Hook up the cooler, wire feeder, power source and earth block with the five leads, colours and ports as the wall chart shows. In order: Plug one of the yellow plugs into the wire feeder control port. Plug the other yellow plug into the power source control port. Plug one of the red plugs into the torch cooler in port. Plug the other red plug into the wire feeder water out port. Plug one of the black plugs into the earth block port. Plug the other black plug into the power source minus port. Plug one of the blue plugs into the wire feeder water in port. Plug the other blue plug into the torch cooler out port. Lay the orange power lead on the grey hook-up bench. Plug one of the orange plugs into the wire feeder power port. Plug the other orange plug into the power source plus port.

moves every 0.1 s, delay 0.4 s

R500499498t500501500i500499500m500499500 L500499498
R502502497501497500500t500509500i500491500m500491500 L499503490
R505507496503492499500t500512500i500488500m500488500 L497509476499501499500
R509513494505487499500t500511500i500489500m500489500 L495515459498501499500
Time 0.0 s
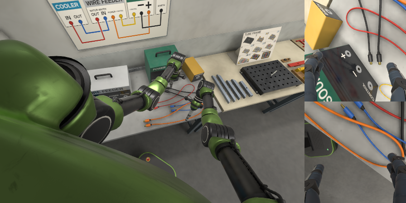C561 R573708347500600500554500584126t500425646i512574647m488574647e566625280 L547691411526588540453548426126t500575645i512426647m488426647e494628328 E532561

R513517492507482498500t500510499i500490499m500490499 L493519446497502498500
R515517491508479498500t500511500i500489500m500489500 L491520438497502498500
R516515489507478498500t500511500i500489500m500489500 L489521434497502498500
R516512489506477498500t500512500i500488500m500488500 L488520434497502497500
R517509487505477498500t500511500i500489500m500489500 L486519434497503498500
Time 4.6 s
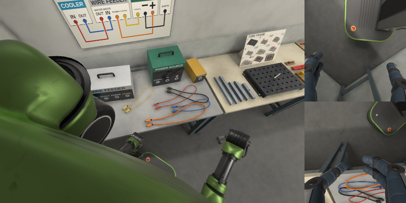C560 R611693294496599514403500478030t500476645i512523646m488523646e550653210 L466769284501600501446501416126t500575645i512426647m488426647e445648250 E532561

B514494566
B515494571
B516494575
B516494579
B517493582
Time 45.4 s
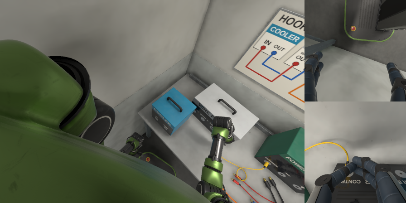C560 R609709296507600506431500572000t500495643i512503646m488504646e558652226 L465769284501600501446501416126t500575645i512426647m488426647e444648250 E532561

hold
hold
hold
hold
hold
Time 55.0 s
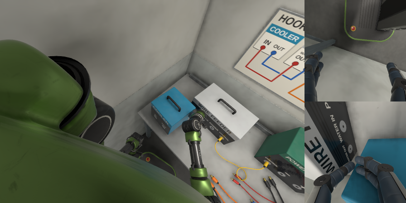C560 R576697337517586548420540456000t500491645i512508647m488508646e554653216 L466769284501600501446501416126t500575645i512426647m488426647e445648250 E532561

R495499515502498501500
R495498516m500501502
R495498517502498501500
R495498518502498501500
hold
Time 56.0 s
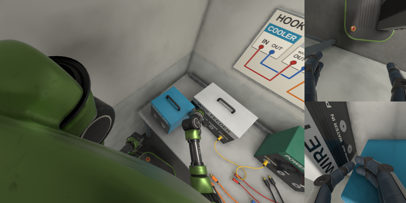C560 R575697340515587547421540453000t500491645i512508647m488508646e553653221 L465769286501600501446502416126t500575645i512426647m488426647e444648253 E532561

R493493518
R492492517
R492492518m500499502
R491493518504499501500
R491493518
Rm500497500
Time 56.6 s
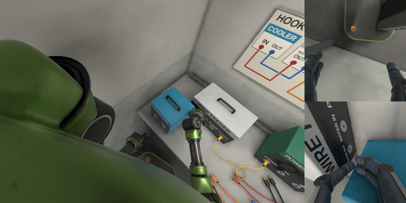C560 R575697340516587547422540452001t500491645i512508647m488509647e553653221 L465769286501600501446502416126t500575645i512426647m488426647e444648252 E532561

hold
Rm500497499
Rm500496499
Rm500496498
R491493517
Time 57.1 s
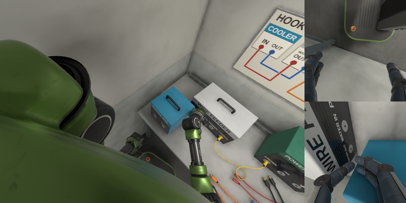C560 R575696340516587546422540452001t500491645i512508647m488510649e552653221 L465769285501600501446502416126t500575645i512426647m488426647e444648252 E532561

R492492517m500495498
R492490517m500495498
R492489517m500494498
R492489517m500493497
Rm500492497
Rm500491496
Rm500490496
Rm500489495
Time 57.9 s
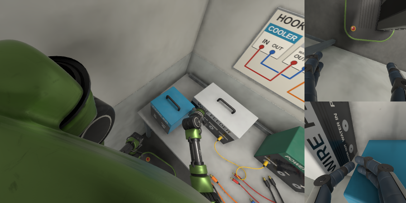C560 R575696340516587546422540452002t500491645i512508647m488511648e552653221 L465769285501600501446501416126t500575645i512426647m488426647e443648251 E532561

hold
Rm500488494
R491490515m500487494
R491490516504499502500
R492489517504498502500m500486494
R492489517m500485493
R492489517505498503500
R492490517m500484492
R492489517505498502500
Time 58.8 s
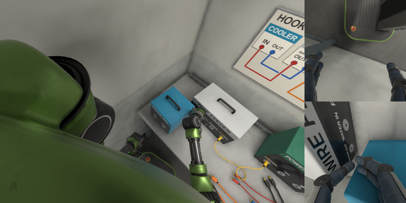C560 R575696341516587546422540451002t500491645i512508647m488512648e552653221 L465769285501600501446501416126t500575645i512426647m488426647e443648251 E532561

R492489517m500483492
R492489517505498502500m500483492
R492489517m500482492
R492489517505498502500m500481491
R492489517
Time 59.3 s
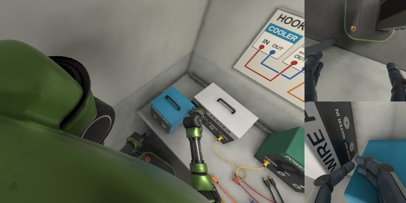C560 R575696342515587546424540449002t500491645i512508647m488511647e552653222 L465769285501600501446501416126t500575645i512426647m488426647e444648251 E532561

Rm500481491
Rm500481491
Rm500480490
hold
hold
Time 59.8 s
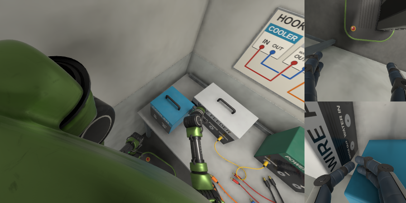C560 R575696343514587547425540448002t500491645i512508647m488510647e552653223 L465769285501600501446501416126t500575645i512426647m488426647e444648251 E532561

R492490515504499502500m500479490
R492490516504498502500
R492489517505498502500m500479489
R492489518505498502500m500479489
R493489518505498502500m500479489
R493489518
R493489518505498501500m500479489
R492490518505498501500
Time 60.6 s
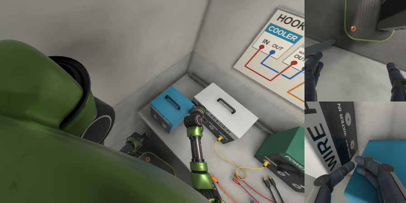C560 R575695345513587547426540446001t500491645i512508647m488509647e552653224 L465769285501600501446501416126t500575645i512426647m488426647e444648251 E532561

R492490518m500478489
R493490518505498502500
R493489518
R493490517505498502500m500479489
R492490517504498501500
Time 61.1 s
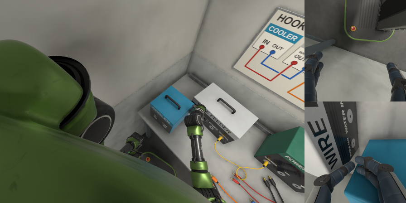C560 R575695346512587548427541445001t500491645i512508647m488509647e553653224 L465769285501600501446501416126t500575645i512426647m488426647e444648251 E532561

R492490517504498501500
R493490517504498501500
R493490518m500481490
R492490519505498501500m500481490
R492490519
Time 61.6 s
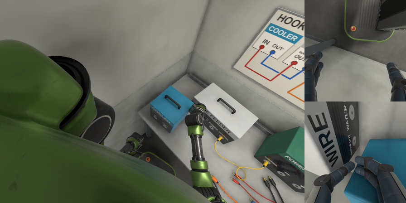C560 R575695348511586549429541443000t500491645i512508647m488507646e553653225 L465769285501600501446501416126t500575645i512426647m488426647e444648251 E532561

R492490519504498501500m500482490
R492490519504498502500
R492490519504498502500m500482491
R491490518505498502500m500482491
R491490518505498501500m500483491
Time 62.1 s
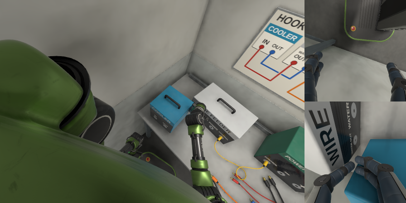C560 R575695349510586550431542442000t500491645i512508647m488507646e553653226 L465769285501600501446502416126t500575645i512426647m488426647e444648251 E532561

R491490518
R491490518504498501500m500483492
R491490518
R491490518504498502500
R491490518505498502500
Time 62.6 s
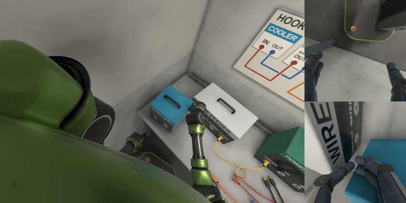C560 R575695351509586551432543440000t500491645i512508647m488507646e553653227 L465769285501600501446501416126t500575645i512426647m488426647e443648251 E532561

R491490518505497502500m500484492
R490490518
R490491518504498501500
R490490518504498501500m500484493
R490490518m500485493
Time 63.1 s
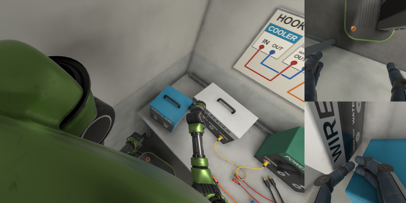C560 R575695352509585551434543439000t500491645i512508647m488507646e553652228 L465769285501600501446501416126t500575645i512426647m488426647e444648251 E532561

R490490518505498502500
R490491518505498502500m500485493
R490491518505497502500
R490491518
R490491518504498501500m500486494
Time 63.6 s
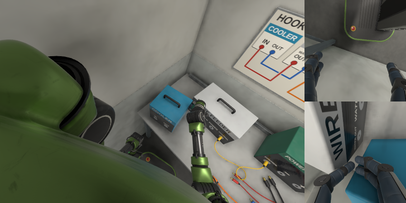C560 R575695354508585552436544437000t500491645i512508647m488507646e553652229 L465769285501600501446501416126t500575645i512426647m488426647e443648251 E532561

R489491518504498501500
R489491518504498502500
R489491518504498502500
R489491518504498502500
R489491518504497502500
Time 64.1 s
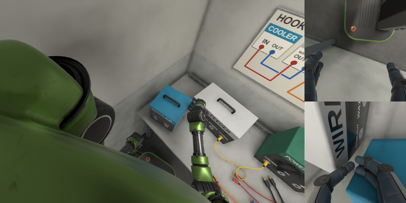C560 R575694356507585553438545436000t500491645i512508647m488507646e553652230 L464769285501600501446501416126t500575645i512426647m488426647e443648251 E532561

R489491518
R488491518505498502500m500487494
R488491518505498501500m500487495
R488491518
R488491518504497502500m500488495
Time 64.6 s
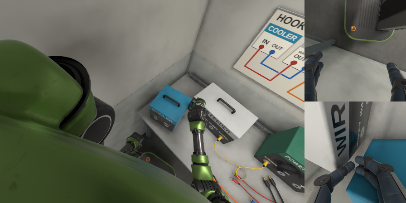C560 R574694357505585553440545434000t500491645i512508647m488507646e553652231 L464769285501600501446501416126t500575645i512426647m488426647e443648251 E532561

R488492518m500488495
R488492518504497502500
Rm500489496
R489492514
R492494510m500490497
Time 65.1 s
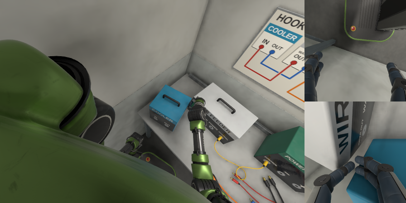C560 R574694359505584554442546433000t500491645i512508647m488506646e553652232 L464769285501600501446501416126t500575645i512426647m488426647e443648251 E532561

R495496506m500491497
R501499501
R505500496m500492497
R506500496m500493497
Rm500496498
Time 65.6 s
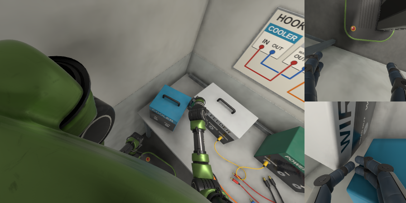C560 R574694360503584555443547432000t500491645i512508647m488506646e553652232 L464769285501600501446501416126t500575645i512426647m488426647e443648251 E532561

Rm500504501
Rm500507502
Rm500507502
hold
R499500491t500491501i500508500m500511501 L497497494499500501500
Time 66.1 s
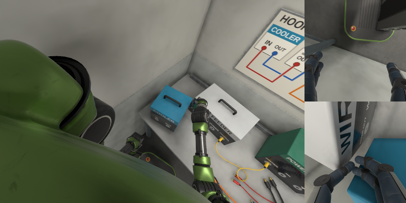C560 R578694357502582557442547433000t500491645i512508647m488501644e556652228 L466769284501600501446501416126t500575645i512426647m488426647e445648249 E532561

R496500477t500484501i500512500m500513501 L493492485498500502500
R497499462501503503500t500483500 L487489473497500502500
R501497453503507508500t500493500 L481488461
R508496453505511512500t500500499m500503500 L478490457
R512496460506514515500t500503500 L479491461
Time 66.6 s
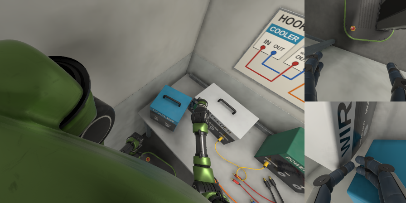C560 R577695356502582557442547433007t500487646i512511647m488511646e555652228 L465768283501600500446501416126t500575645i512426647m488426647e445648250 E532561

R515497469506515516500 L485494472
R516498475507516517500 L491496485
R516499479507516516500
R516499480507516516500
R516499481507516516500
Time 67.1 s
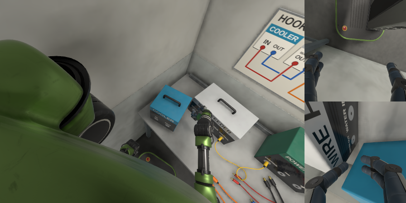C560 R580693338498578562426540446025t500478646i512520647m488520647e552653210 L457764268499600498446498416126t500575645i512426647m488426647e432642243 E532561

R516499481507516516500
R516499482507516516500
R516499483508517515500
R515499484508517515500
R515501484508517515500
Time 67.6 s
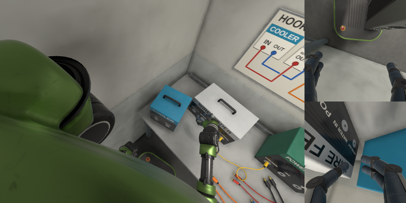C560 R586693329495570571408524469025t500478646i512520647m488520647e549652201 L456764266499600498446498416126t500575645i512426647m488426647e430641241 E532561

R515501484508516515500
R515501484508517515500
R515501484508517515500
R514501484508517515500
R514502484508517514500
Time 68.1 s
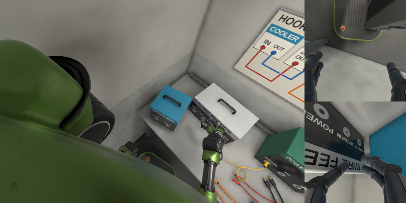C560 R592692323498562579401507492025t500478646i512520647m488520647e547651197 L456764266499600498446498416126t500575645i512426647m488426647e430641242 E532561

R514502484509517514500
R514502485509517514500
R513503485509517514500
R513503485509517514500
R513503485509517513500
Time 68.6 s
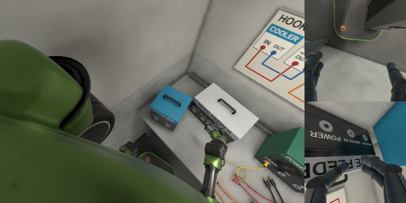C560 R599693316506552585403484517025t500478646i512520647m488520647e544650194 L456764266499600498446498416126t500575645i512426647m488426647e430641242 E532561

R513503485509517513500
R512503485509518513500
R512503485509518514500
R511504485509518514500
R512504486510517513500
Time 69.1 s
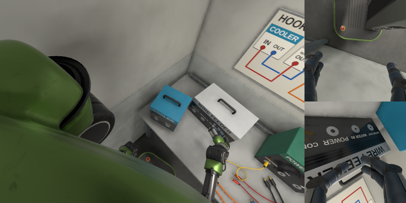C560 R605694310520541589416460537025t500478646i512520647m488520647e541649191 L456764266499600498446498416126t500575645i512426647m488426647e430641242 E532561

R511504486510517512500
R511504486510518512500
R511504485509518513500
R511505485509518513500
R511505485510518513500
